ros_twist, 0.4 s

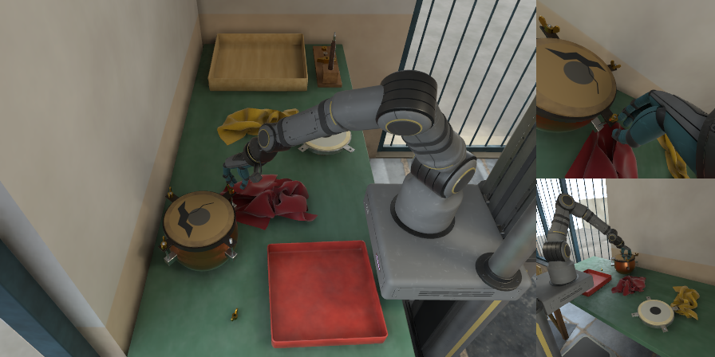R 510 -100 178, -1 2 -100, 88 -47 -2, 16, tips 13 25 104, 18 54 105, 3 54 105. Base. Camera 418 604 945, 1 -69 -73, -100 -1 0

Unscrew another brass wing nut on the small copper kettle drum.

twist: {linear: {x: 0.017, y: 0.003, z: 0.006}, angular: {x: -0.02, y: -0.01, z: -1.81}}
gripper: {position: 0.016}
thumb: {thumb_x: 0.000, thumb_y: 0.000, thumb_z: 0.000}
index: {index_x: 0.000, index_y: 0.000, index_z: 0.000}
middle: {middle_x: 0.000, middle_y: 0.000, middle_z: 0.000}
cmd_vel: {linear: {x: 0.000, y: 0.000}, angular: {z: 0.000}}
